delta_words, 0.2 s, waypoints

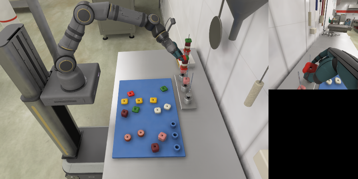R 190 544 748, 68 74 -1, -1 0 -100, 17, tips 14 22 104, 13 67 105, 6 37 56. Base. Camera 794, -5 71 70, 100 7 0

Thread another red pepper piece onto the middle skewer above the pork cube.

R right 25 down 3 away 2 close 16t500504499i500495500m500500500 B500501500
